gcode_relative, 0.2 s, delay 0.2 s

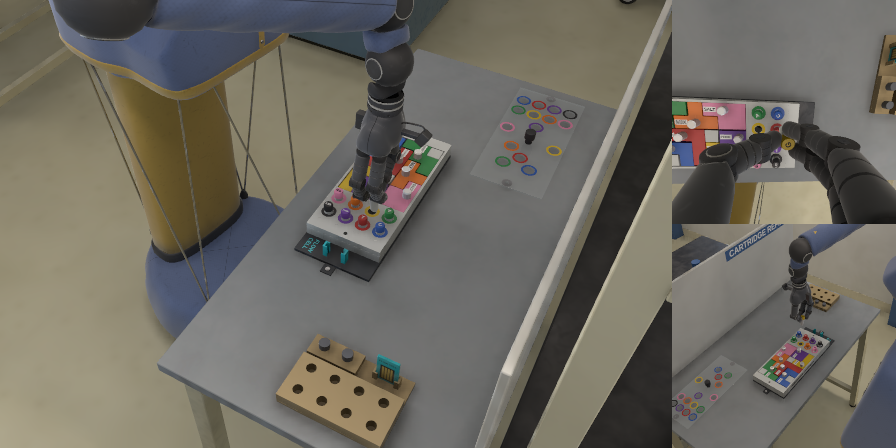R 666 -148 1007, 2 -7 -100, 19 -98 7, 3, tips 0 -14 176, 15 7 177, -15 17 178. Base. Camera 1201 -902 1916, -43 52 -74, 76 65 1

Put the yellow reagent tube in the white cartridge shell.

G91 G1 X-7.9 Y8.5 Z-20.0 A-0.1 B0.0 C0.7 S0.0
M100 (thumb) 0.0 -2.4 1.1
M100 (index) 0.0 2.5 1.5
